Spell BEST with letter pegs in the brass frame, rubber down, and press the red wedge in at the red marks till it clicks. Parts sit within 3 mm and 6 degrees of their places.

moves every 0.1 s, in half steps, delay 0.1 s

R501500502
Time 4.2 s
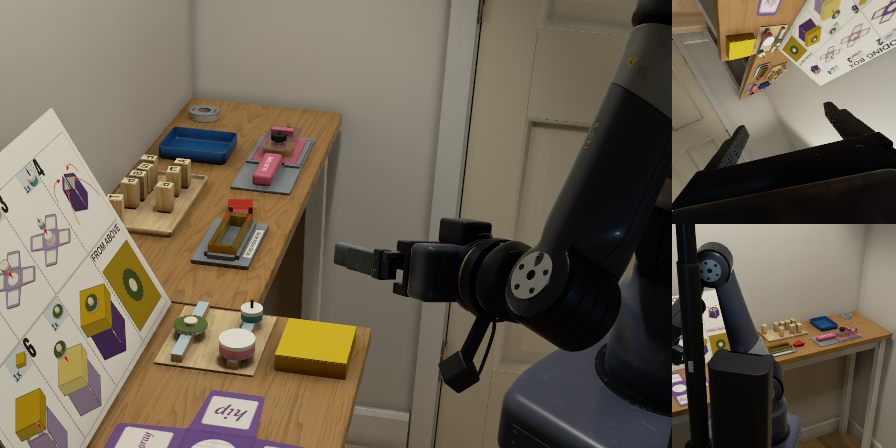C526 R524623484450530581414478454110e585538476

B501498502
B504493507
B508485513
R502498506 B512478520
B517471527
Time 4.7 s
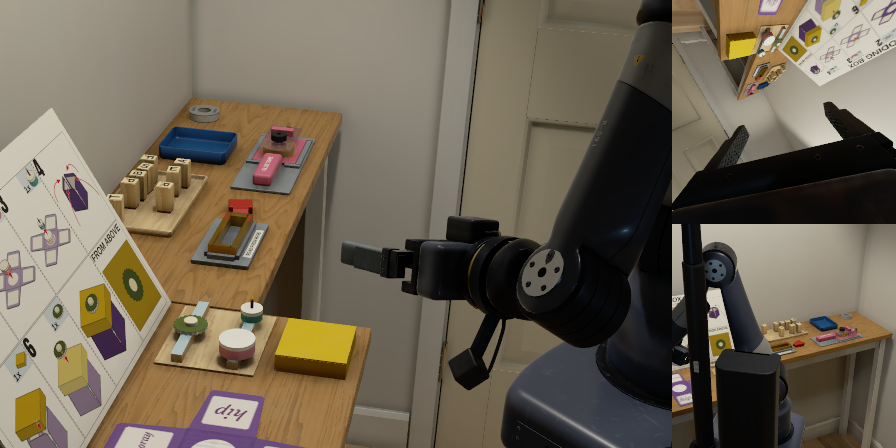C526 R527623486447529579415478451110e588538482

B521466532
B524459538
B526455543
B530451547
B533447551
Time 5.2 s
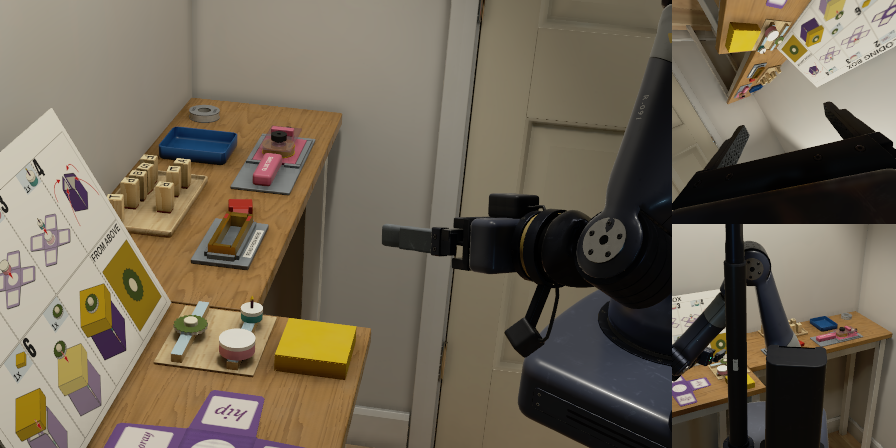C526 R535623497437529572423478440110e595538498

B534443554
B535441556
B537440557
B536441556
B536441556
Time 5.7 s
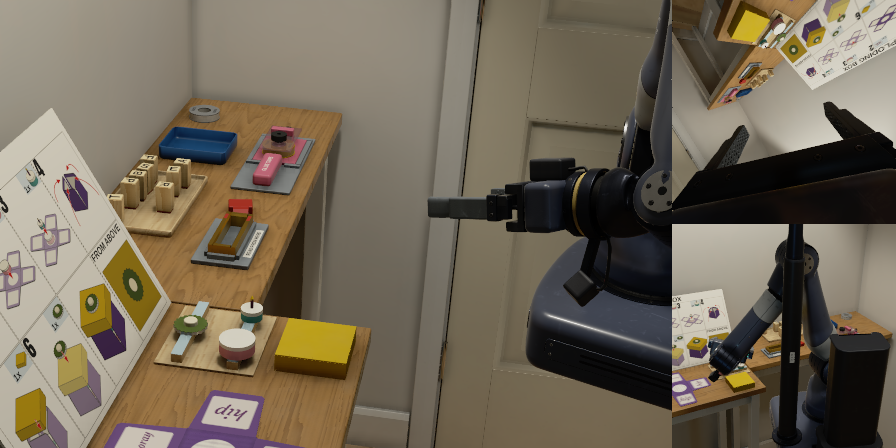C526 R545623519422529555439479424110e604538536

B535443554
B534445553
B531448550
B528453545
B526456542
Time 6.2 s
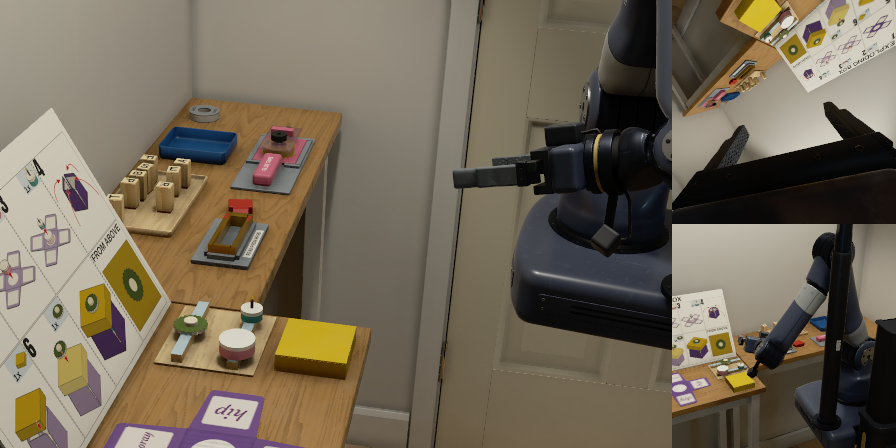C526 R550623538413529539455478414110e604538566

B523462536
B519468530
B515474524
B510481517
B506489511
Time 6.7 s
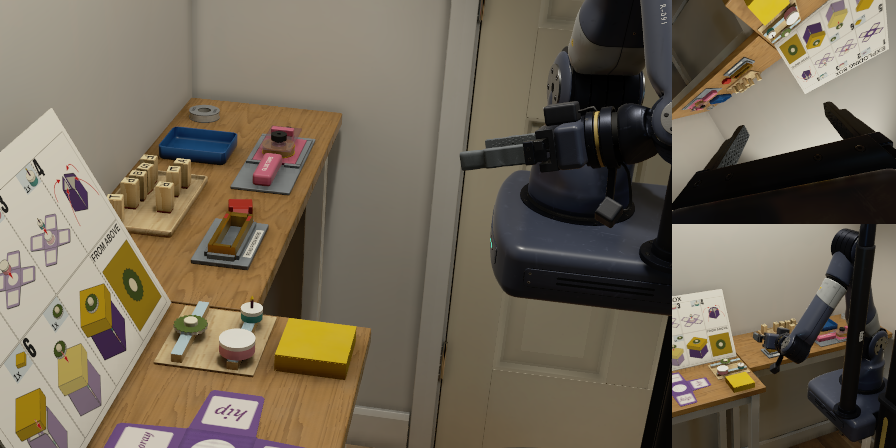C526 R551623550409530529464478409110e601538583

B503496504
hold
hold
hold
hold
R488504510490508500500
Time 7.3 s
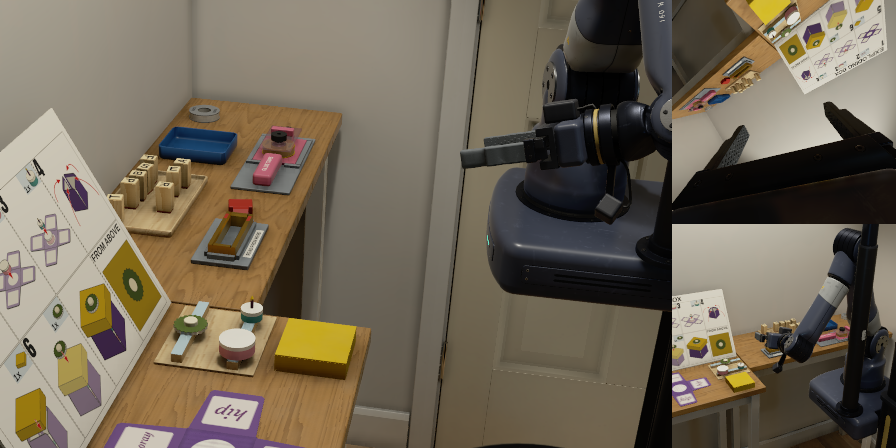C526 R551623550409529528465478409110e601538584

R474508519480518501500
R460512527470528501500
R451514532464536504460
R448516535461538506460
R447518536460540507460
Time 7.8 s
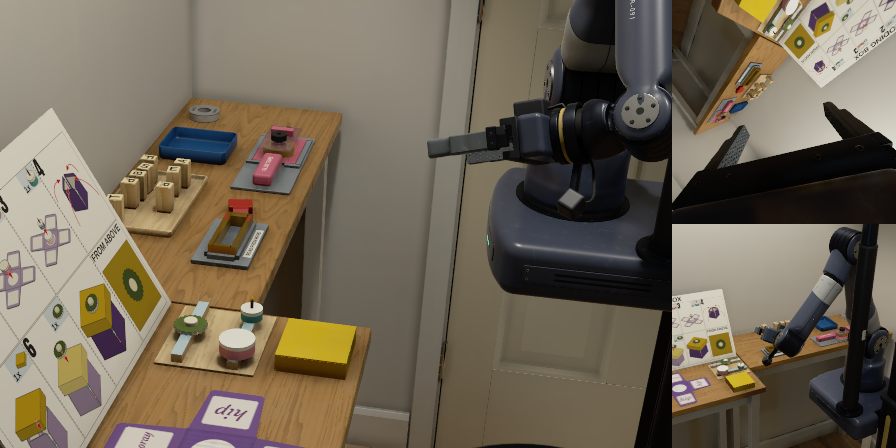C526 R541626556416536541446457428101e595538584

R445518537461542509460
R442518537462542511460
R442518537461542512464
R444518539462544513500
R444518539464544516500
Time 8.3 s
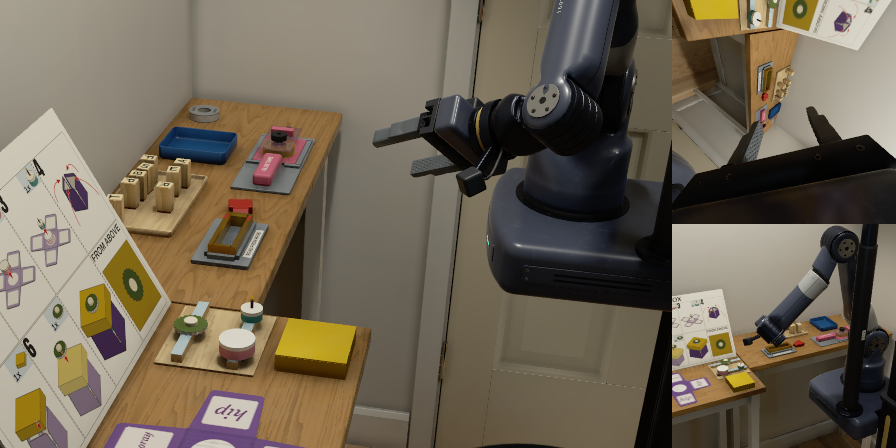C526 R525631566432547556431432475056e585539584

R444518539467544517500
R444516539467544517500
R444518539466544518500
R445516540470544520500
R445516540471544521500
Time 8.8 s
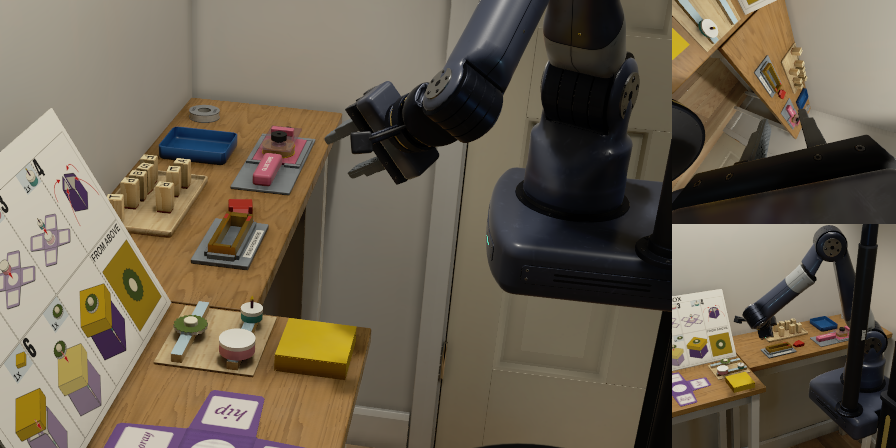C526 R510637576450558565445421527042e573542584

R445516540471544521500
R443516541471546521500
R443516541472546523500
R442516543474546524500
R443516544476548525500
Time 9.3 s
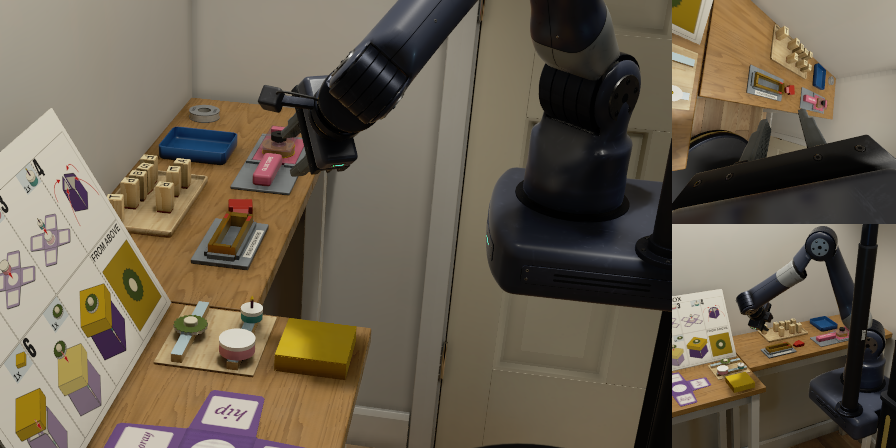C526 R495641586465566567478425562042e563544587

R444516546476548525500
R446516545478546523500
R446516547479548525500
R446514547482548525500
R446514547482548525500
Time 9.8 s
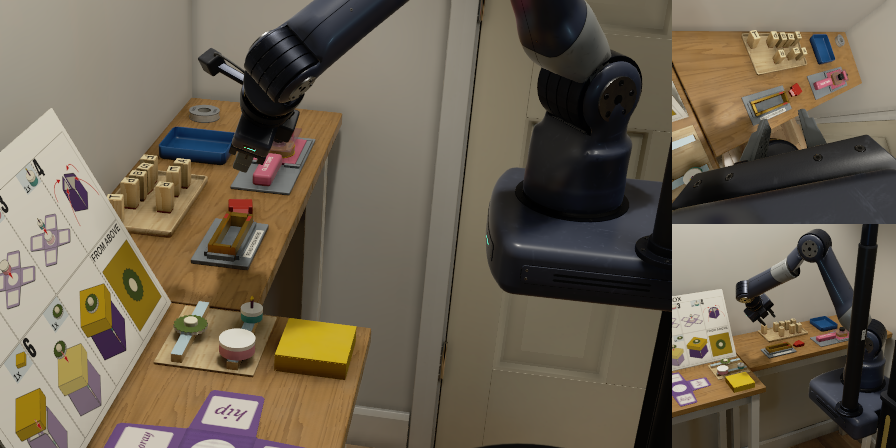C526 R478646600481575564532443576042e548551592

R445516550480548527500
R447514552482548525500
R448512550485548526500
R450514552485548526500
R450514552485548526500
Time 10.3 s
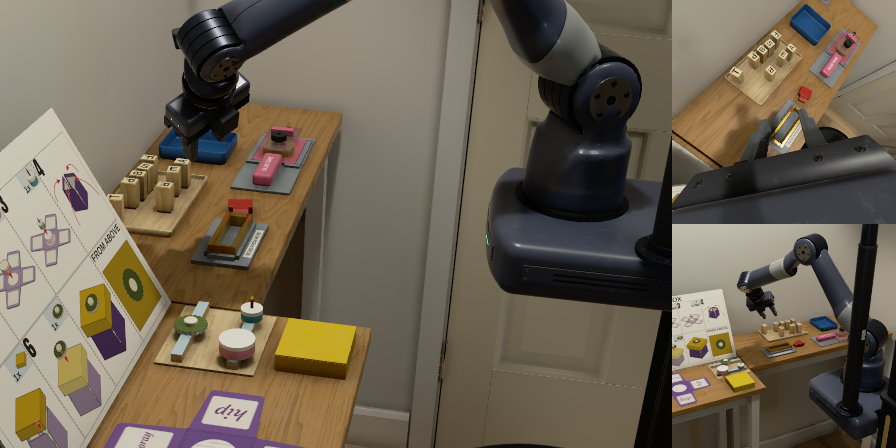C526 R464650612490581558572465560042e538557598

R449514555486550527500
R449512555487552529500
R451512556488550526500
R455512555489546525500
R460512552491544523500
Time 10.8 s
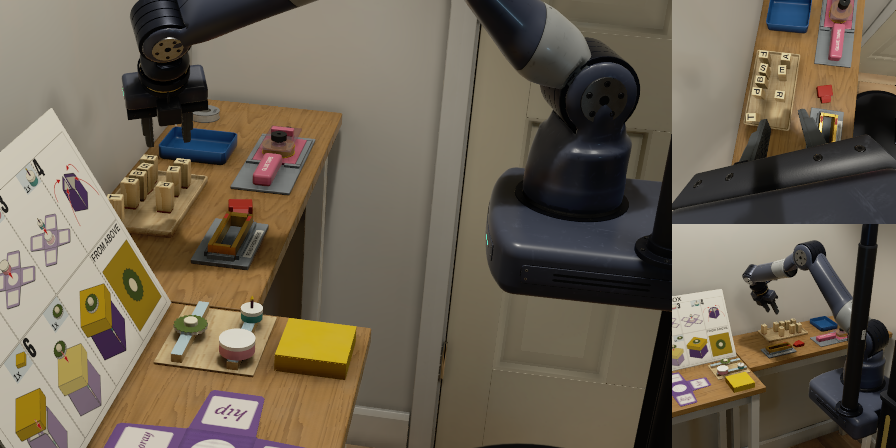C526 R450655627496586550598493520042e527567607

R466508541492536519500
R479504531494526515500
R490502516496514508500
hold
R501498502
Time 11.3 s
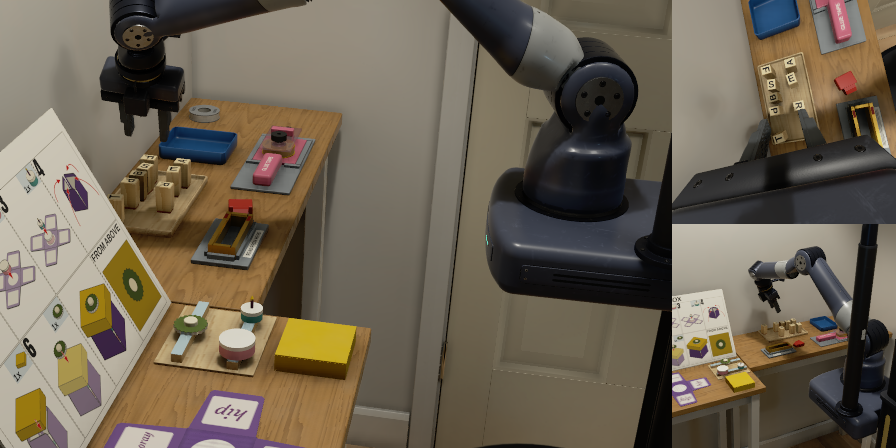C526 R441657636497589546599508490042e522574613

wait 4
R503496500
hold
R503498500
hold
hold
R496514511
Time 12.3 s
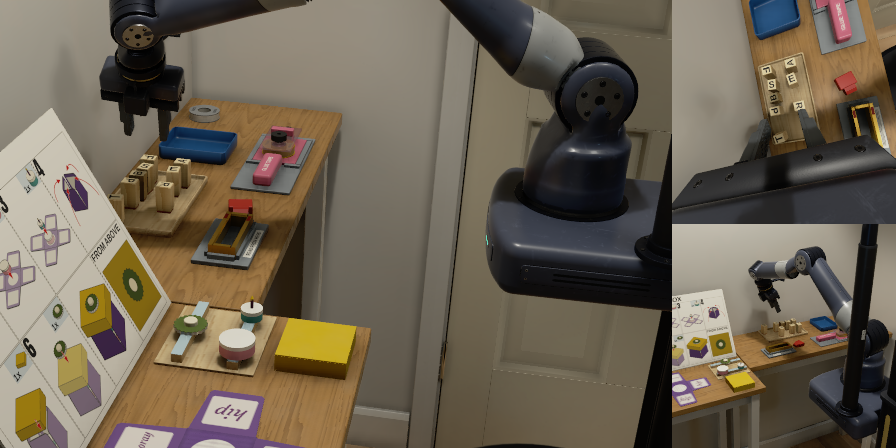C526 R442657636497589546599508491042e522573613

R491532523
R486548533
R484558537
R485564541
R486564540
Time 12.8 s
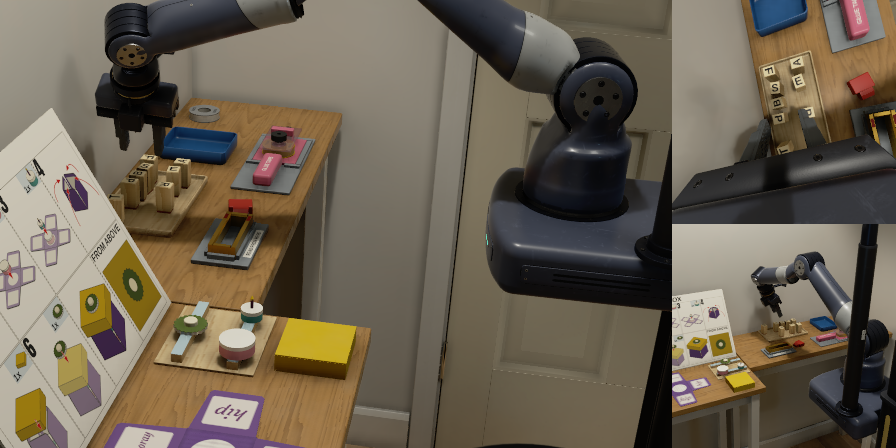C526 R438667643497589546599508490042e518581616

R492556535
R496548527
R500532518
R500520513
R501508507
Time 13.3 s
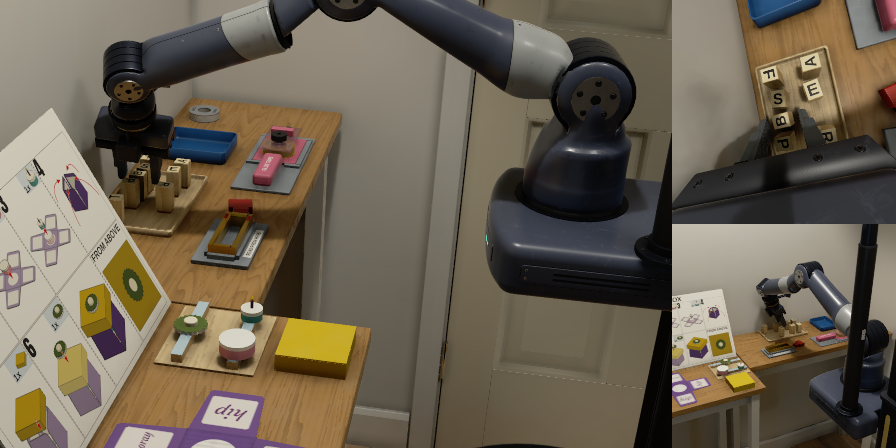C526 R436682651497589546599508490042e513592620

hold
hold
R502498499501498502460
R502498499501498502460
R503498500500500500463
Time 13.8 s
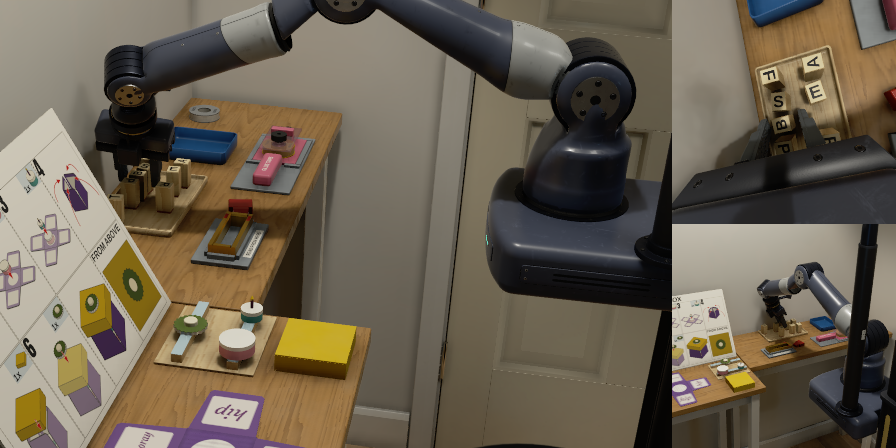C526 R436683651496589546599509491033e513592620

hold
R501500502
hold
hold
hold
R501478502
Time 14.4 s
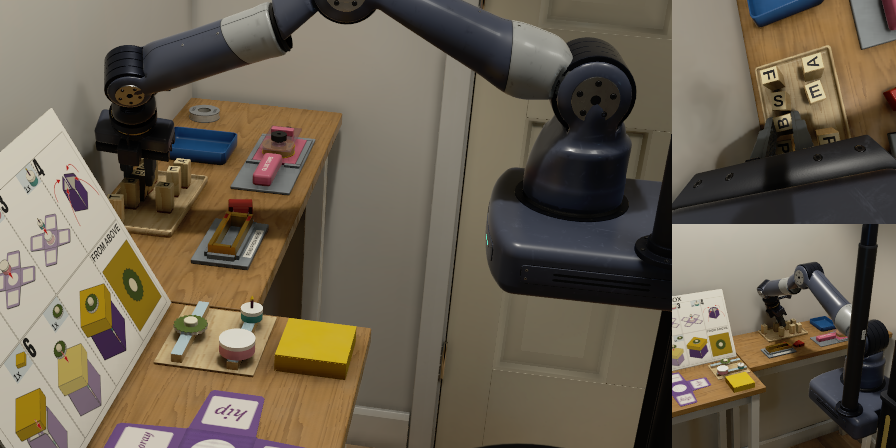C526 R436683651497589546599508491023e513592620

R503452500
R506428498
R514416489499502498500
R535430464
R557454437499504496500
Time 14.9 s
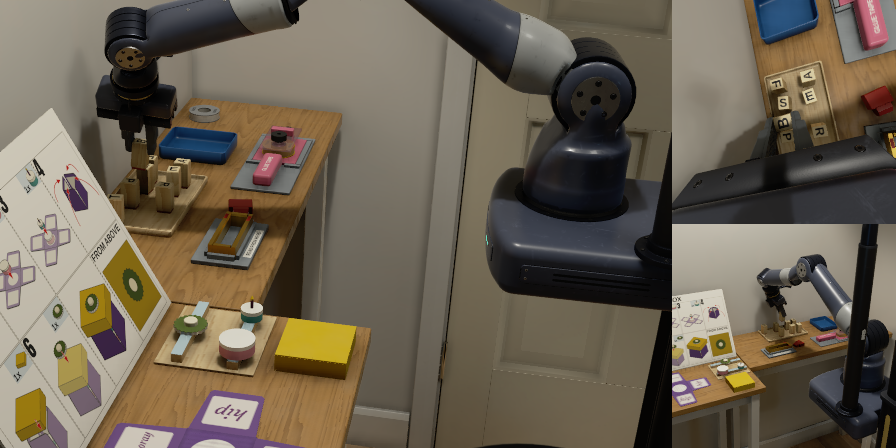C526 R439666648497589545599508490023e518579618

R570474424501504494500
R573490422501504494500
R576496419501504494500
R573498419498504494500
R573502419498504494500
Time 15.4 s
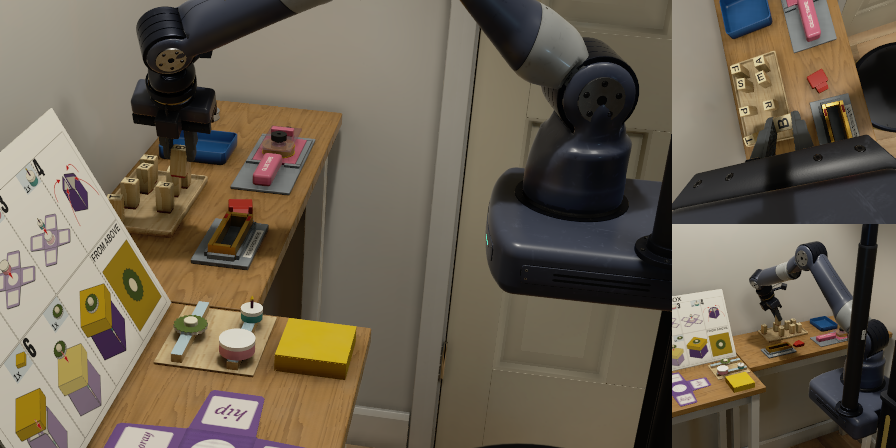C526 R459662626503589546599504487023e529565608

R573506422499504496500
R565522431499502496500
R551538445499502496500
R530546470
R512544490
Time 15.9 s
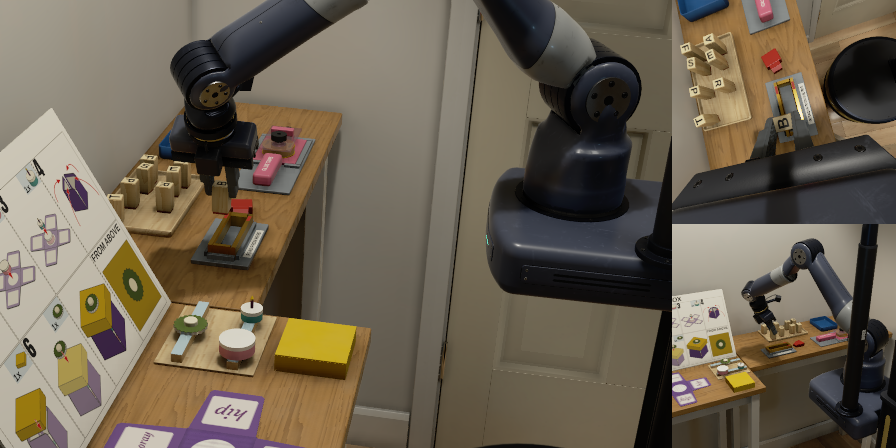C526 R473670609507589546599500485023e532563599

R503526500
hold
R501498502
hold
R501500502
R503502500
R503506497
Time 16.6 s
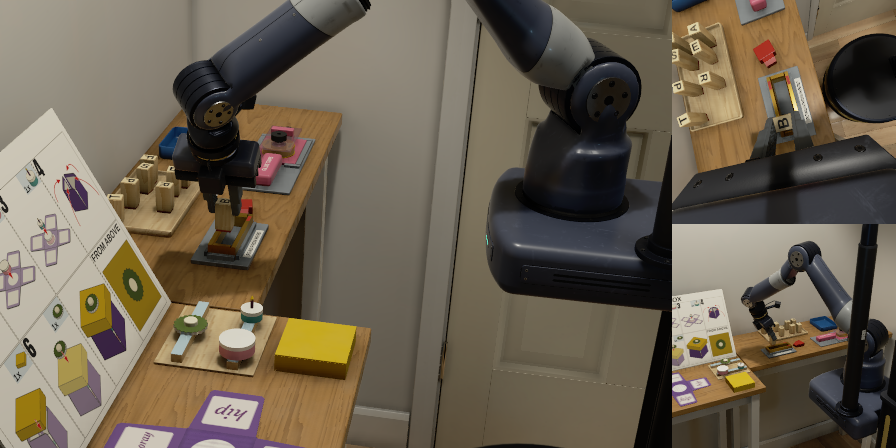C526 R473674609507589545599500485023e531565598

R503510497
R503510497
R503508497
R503508500
R503510500
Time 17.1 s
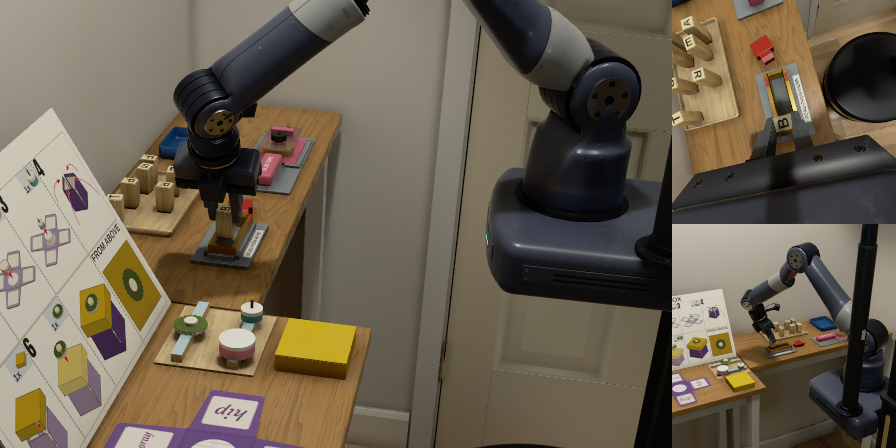C526 R474677608507589545599500485023e530567597

R503510500
R501508502
R501508502
R501510502
R503510500
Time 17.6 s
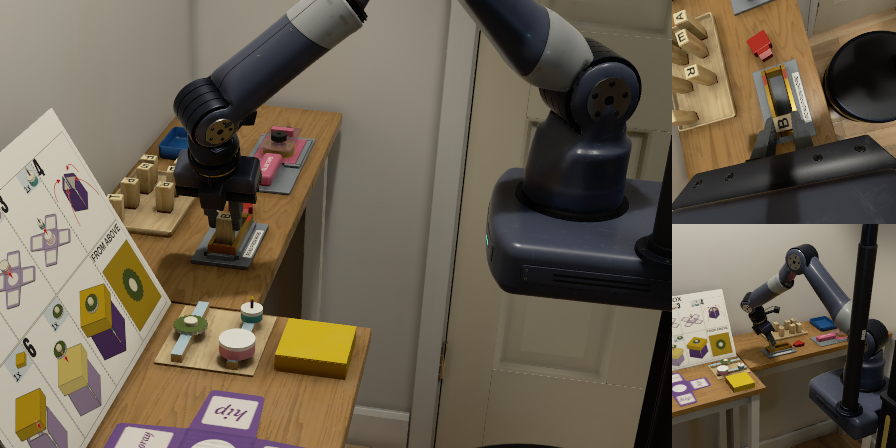C526 R474680608507589545599500485023e528568597

R502508499
R502506499
R500504497
R502502496
R502502496
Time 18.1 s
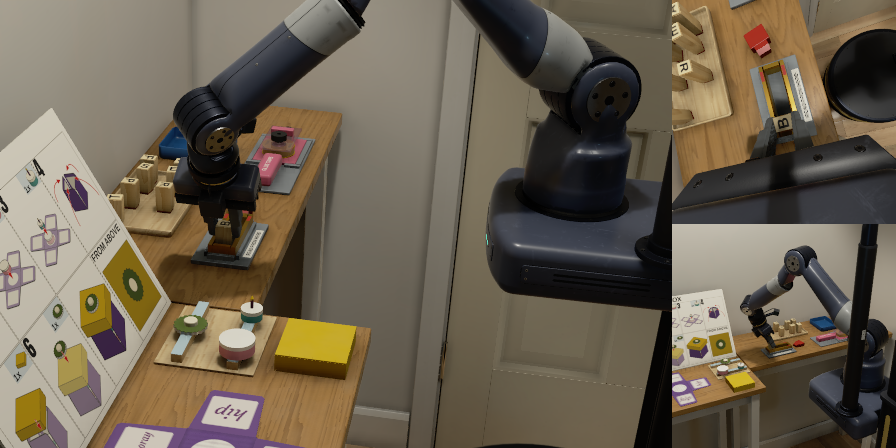C526 R474682607507589545599500485023e527570596

hold
R502502499
hold
hold
R501498502500500500500
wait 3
R501498502498500501510
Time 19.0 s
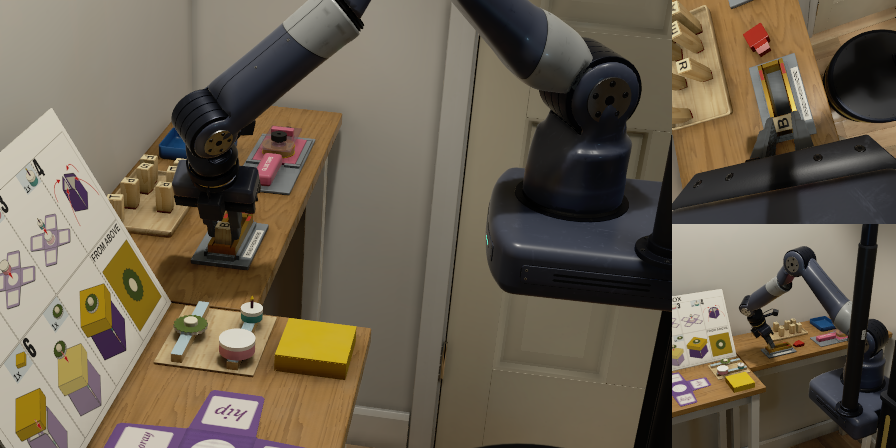C526 R474682607507589546599500485023e527570596

hold
R503500500500500500500
R503500500
hold
hold
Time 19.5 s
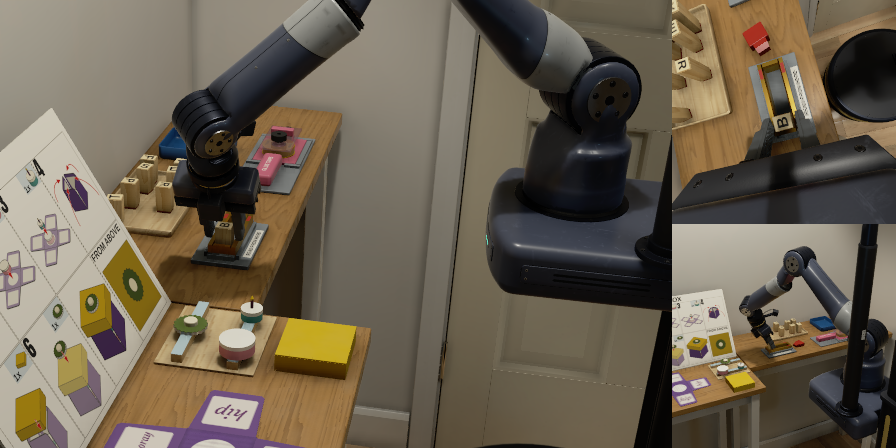C526 R474682607507589546599500485033e527570596

hold
hold
R503498503
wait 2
R501496502
R501480494
R498460488
R492440496
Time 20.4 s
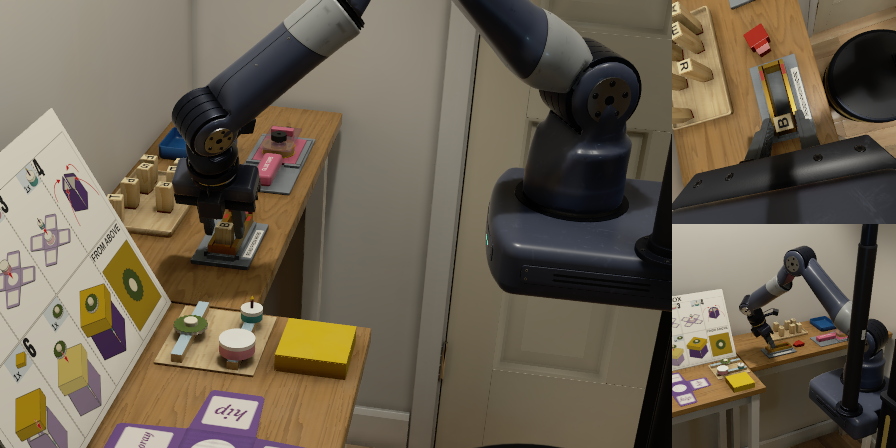C526 R473680607507589546599500485033e528569596

R480430514500496500500
R466444546500494500500
R453462575503494500500
R449478589503494500500
R450484593503492500500
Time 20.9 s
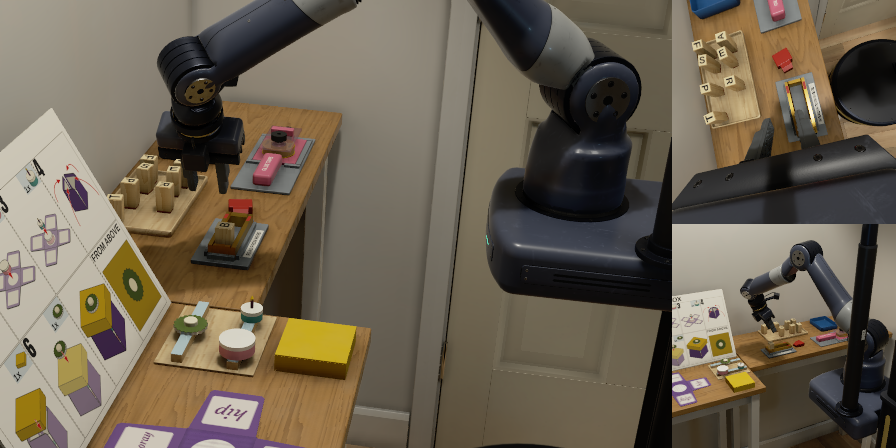C526 R464665617505588547599500489033e529566604

R451488592503492500500
R451490592503492500500
R458500587503494500500
R465510581504494502500
R477520560
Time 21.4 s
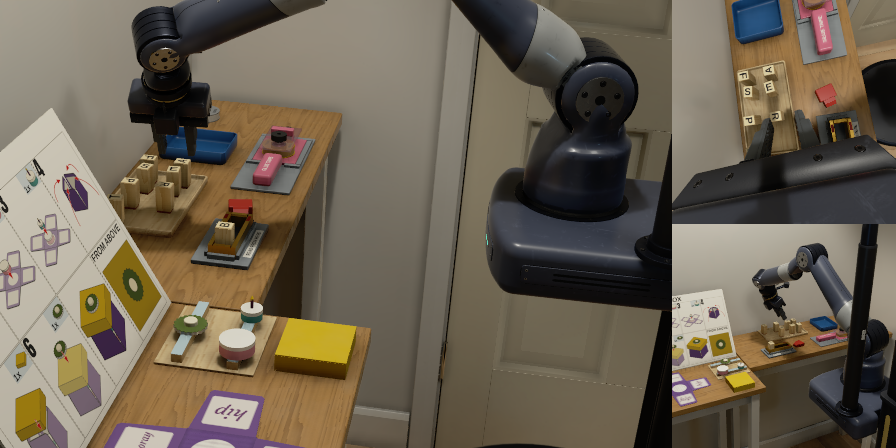C526 R451664642503587549600500495033e523572615

R489522540
R498514520500498500500
hold
hold
R500498500501500502500
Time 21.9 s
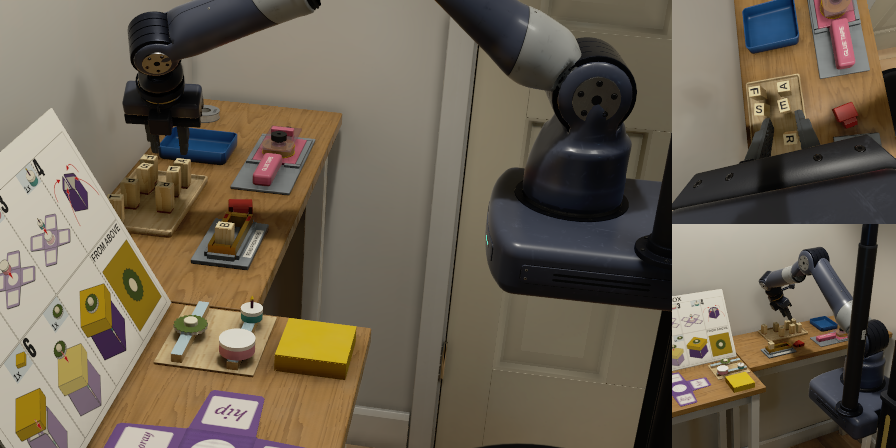C526 R448668649501587549600500498033e521575618

hold
hold
R504512507
R504528517
R503542526
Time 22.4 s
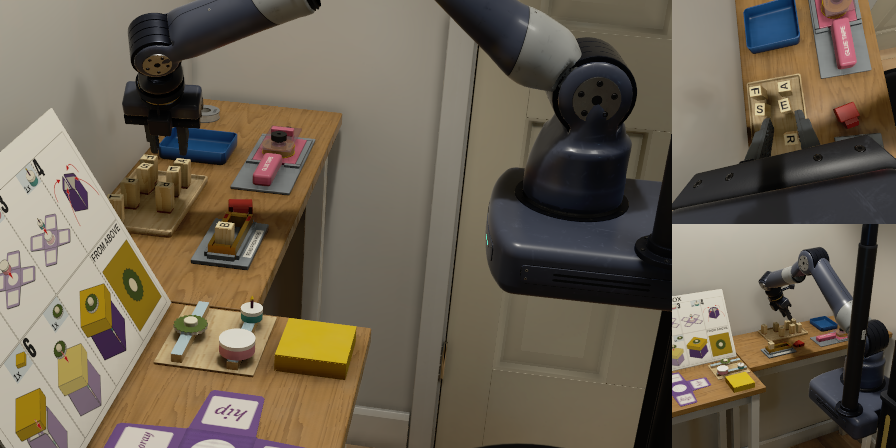C526 R448670650501587550600500498033e520576619

R503548529
R503542526
R502536522
R501524514
R503516510
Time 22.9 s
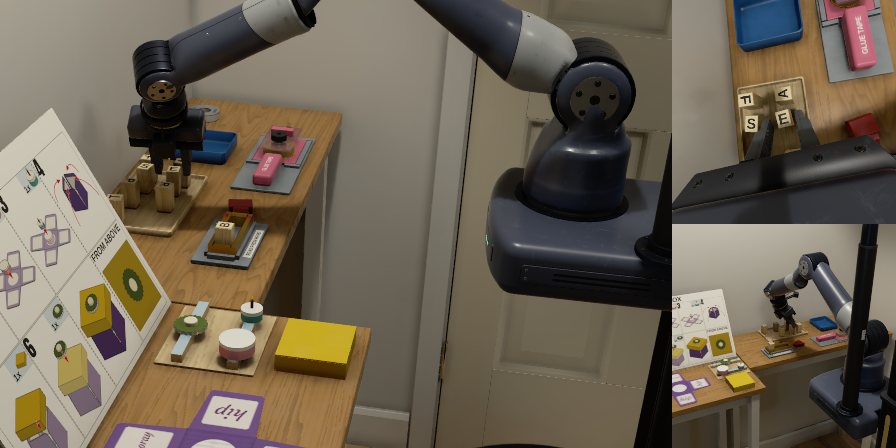C526 R449682657501587550600500497033e517582622

R502506506
hold
hold
R502498499500498500467
hold
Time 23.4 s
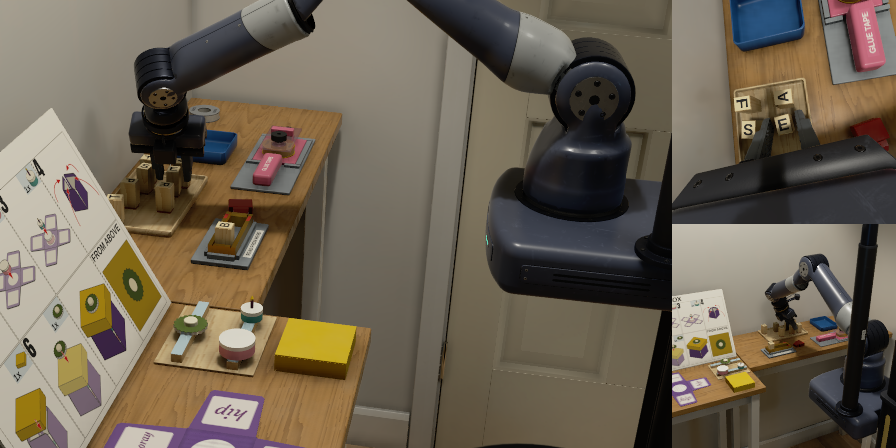C526 R449683658501587550600500498029e517583623

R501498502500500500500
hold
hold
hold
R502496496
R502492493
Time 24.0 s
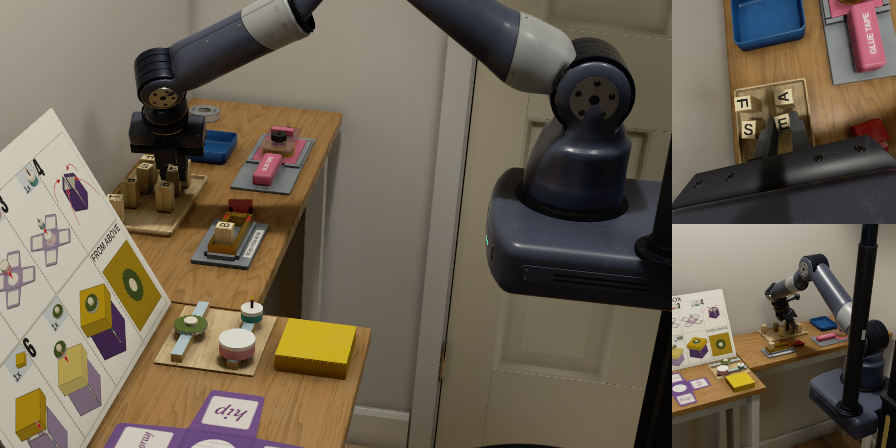C526 R449683657501587550600500498019e517583622

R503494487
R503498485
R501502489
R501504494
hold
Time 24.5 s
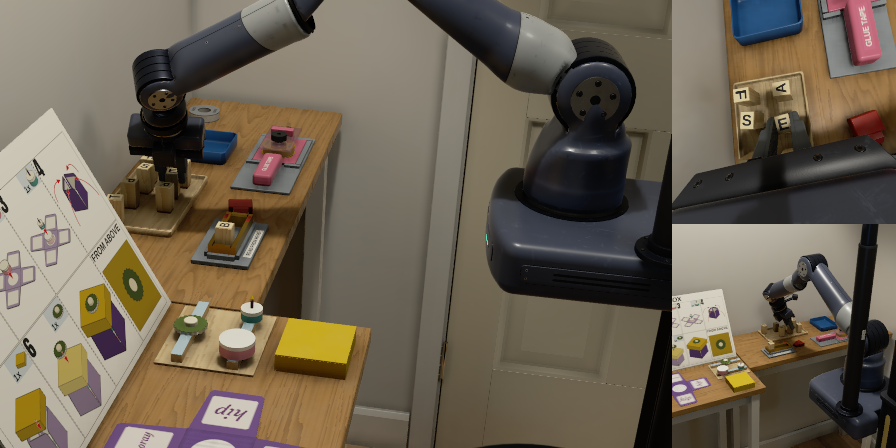C526 R449683654501587550600500498020e517583621

hold
hold
R501498502500500500514
hold
hold
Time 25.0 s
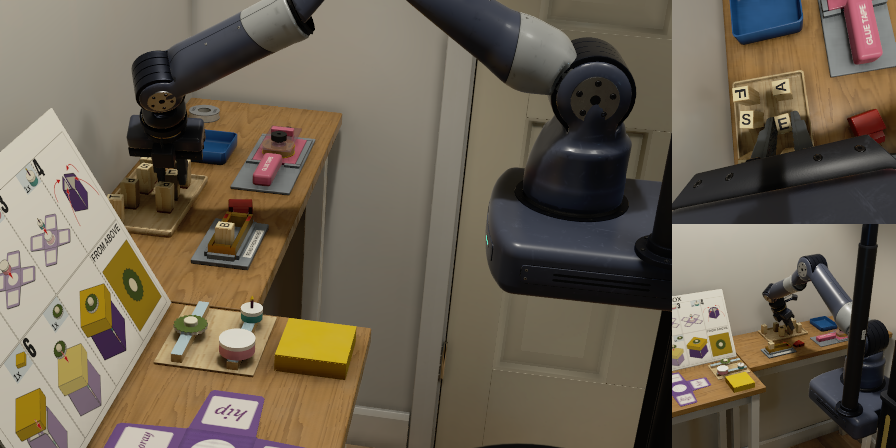C526 R448683654501587550600500498027e517583621

hold
hold
hold
R504478492
R502456483498498501500
R502450480490484500500
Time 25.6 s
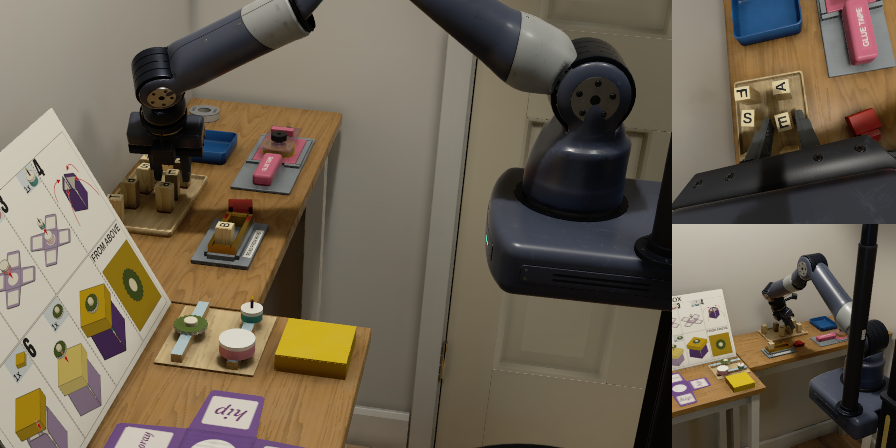C526 R448678652500587550600500499033e518580620

R502458483480468498500
R505466488476458496500
R509474492475452495500
R515480496476450493500
R517480499481448492500
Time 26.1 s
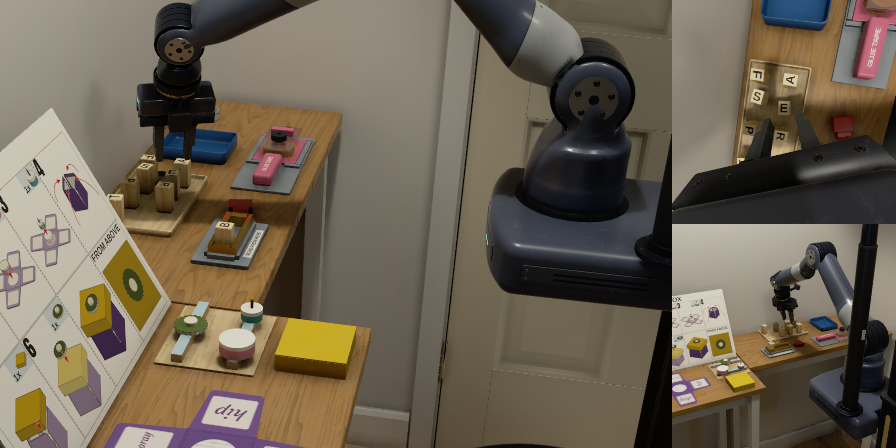C526 R450670649489595528593500538033e527567624

R520482502486448493500
R524484504491446495500
R526486507497444500500
R525486511503446503500
R522488511506448508500
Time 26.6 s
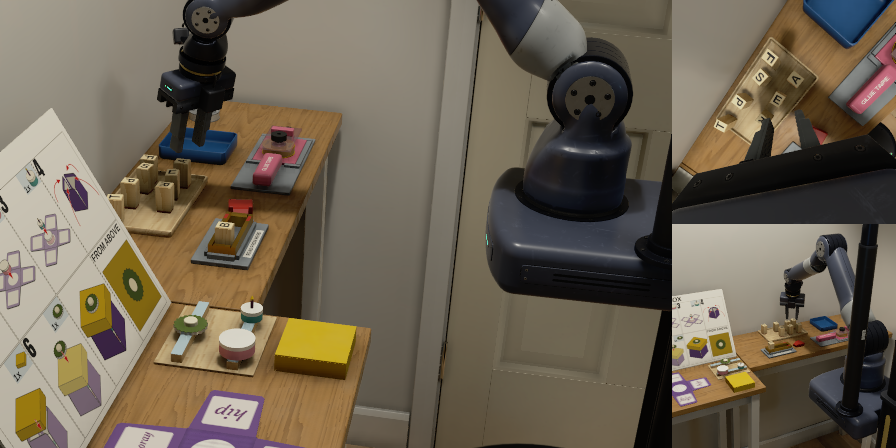C526 R456666650481597514562501579033e534559629

R519488510510448515500
R519490510509448521500
R516492510509452524500
R510500510508458525500
R506504508506462523500
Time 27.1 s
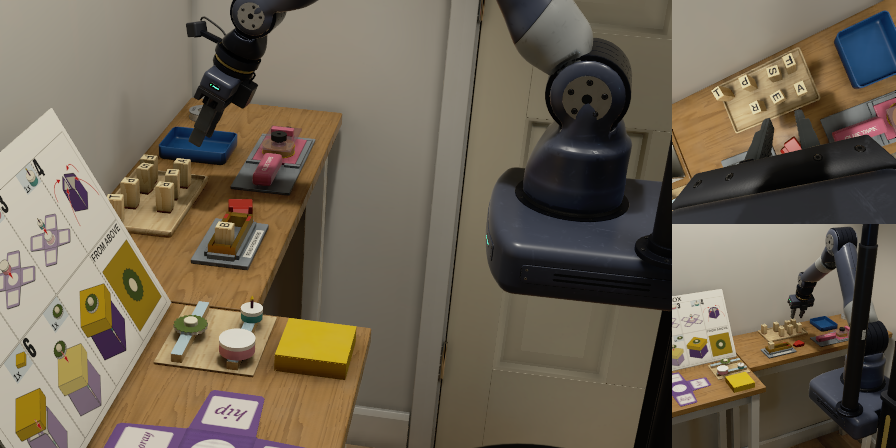C526 R460665653457590508520501598033e543552632

R499512506504470520500
R493518504503478516500
R491516502502486509500
R496506501
R500500500
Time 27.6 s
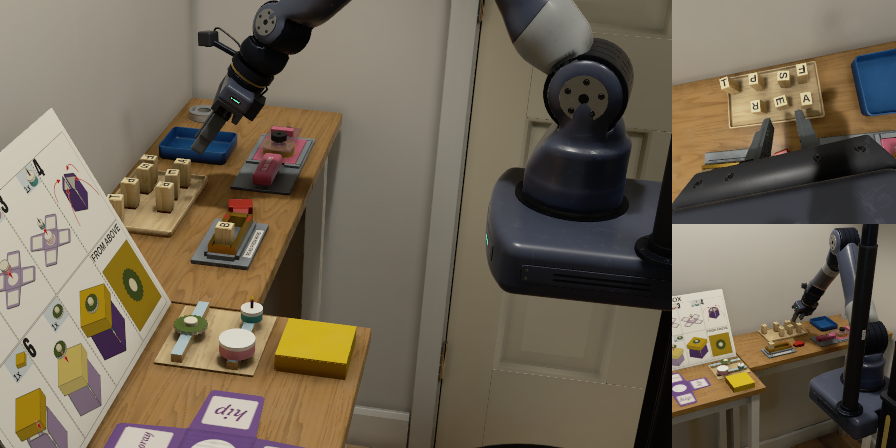C526 R459668654446584501502500600033e542554635

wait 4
R502498499
hold
hold
R500502500
R493514498
R482526497498498501500
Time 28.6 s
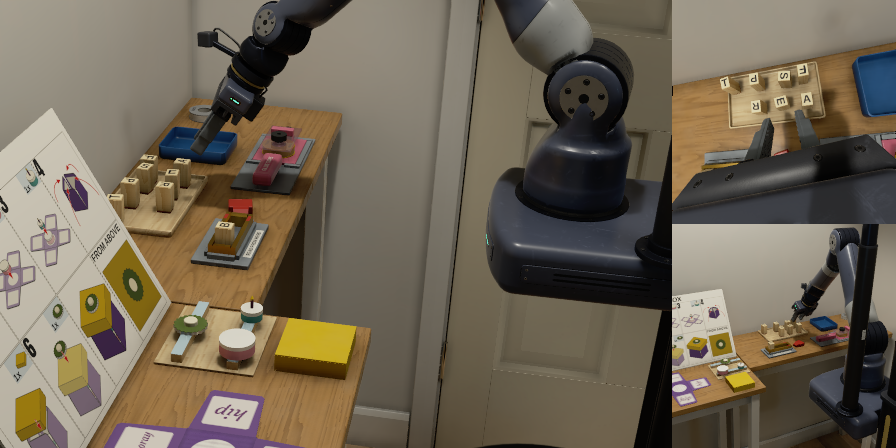C526 R458669654446584501502500600033e542554635

R473538496
R470544499
R473542499
R479534499
R484524500
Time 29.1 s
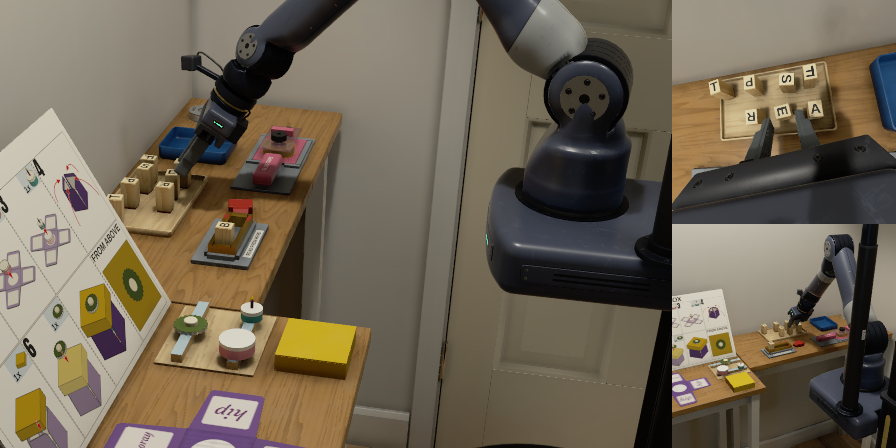C526 R451679653446584500501500600033e533563637

R489516499
hold
R500500500
R501498502500498500467
hold
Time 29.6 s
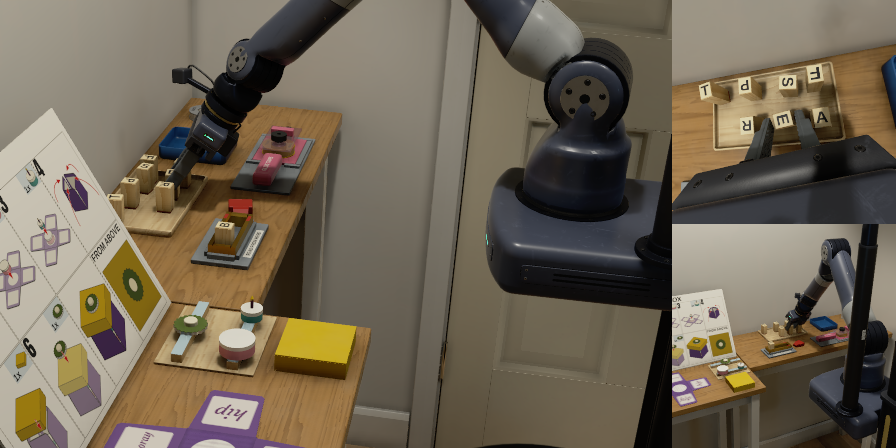C526 R449683653446584500501500600033e530567637

R503498500
hold
hold
hold
R503474500
R502446499500498500500
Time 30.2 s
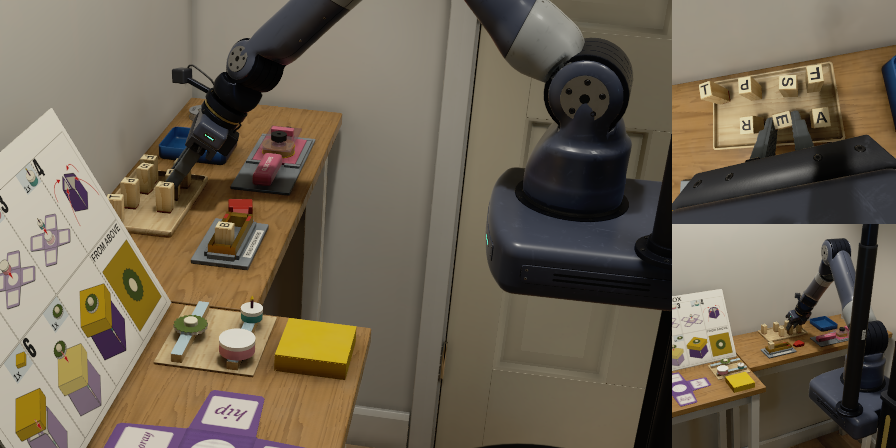C526 R449683653446584500500500600023e530567637

R505426493500486500500
R510422487500472500500
R520438471500458500500
R530460455500448500500
R537476444500442500500
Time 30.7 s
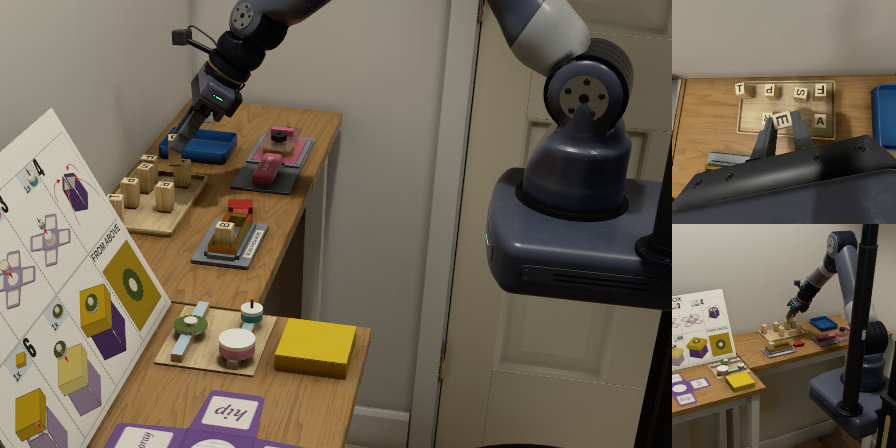C526 R452665648448584487476500597023e540556636

R540486441498442501500
R541492443498444501500
R544496440500442500500
R544500440500442500500
R543500442500442500500
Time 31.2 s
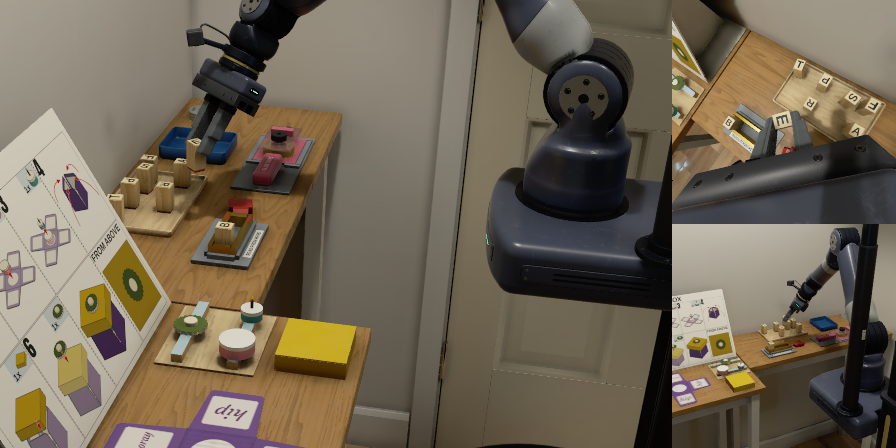C526 R463663632462584461428500570023e542554635

R544504443500442500500
R544510446500444500500
R542524450500446500500
R535538461500454500500
R521546478499472498500
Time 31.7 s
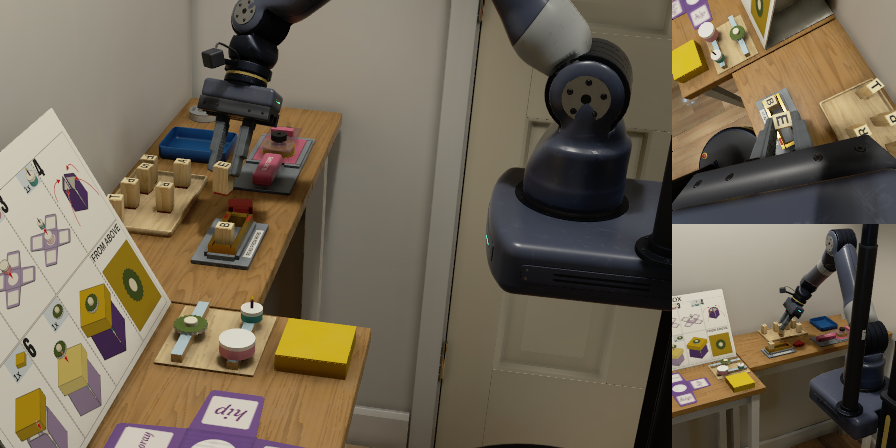C526 R474667617487584448403499524023e537557632

R508546494499490498500
R503530500500498500500
hold
hold
hold
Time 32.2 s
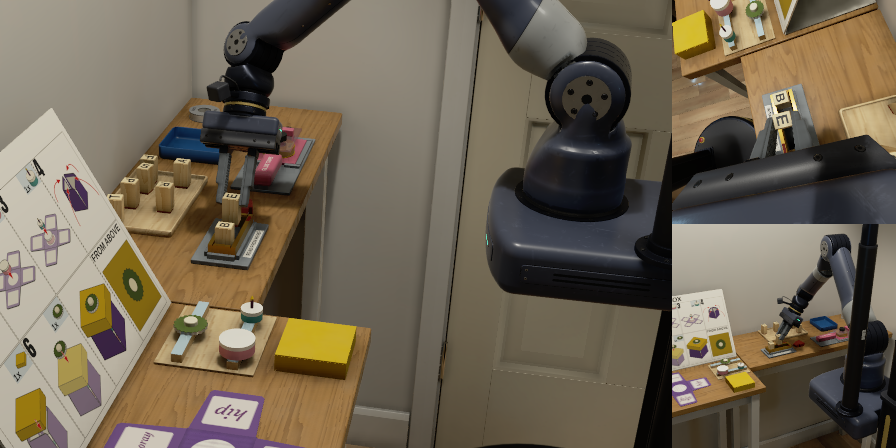C526 R475675615492584446401500515023e533561633

hold
R500500497
R499502493
R500502490
R500502490
R500504490
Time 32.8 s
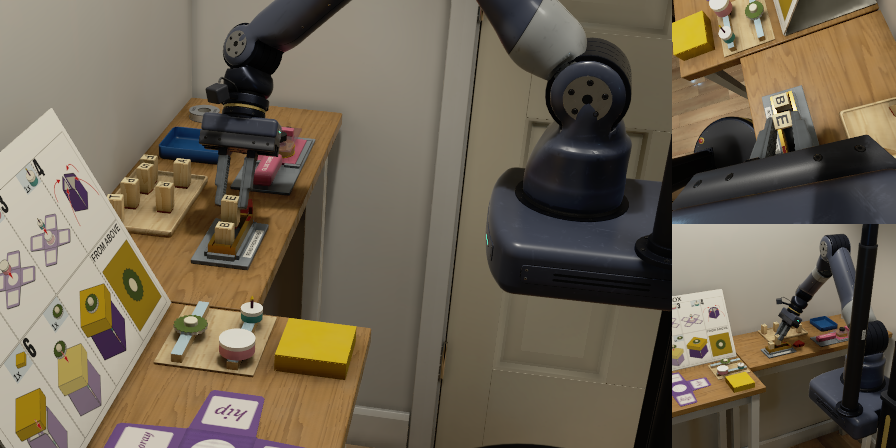C526 R475675614492584446401500515023e533562632

R500504490
R501504492500498500500
R502506496
R502508499
R501510502
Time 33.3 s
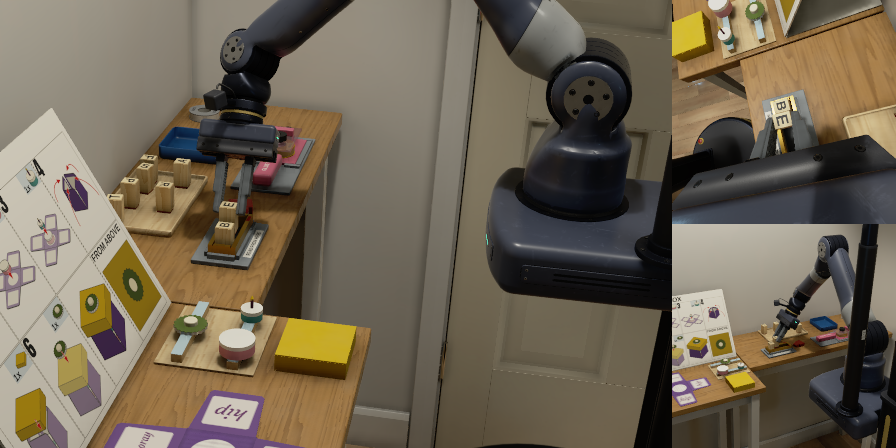C526 R475677612492584446401500514023e532563631

R501510502
R503510500
R502510499
R502510499
R502508499
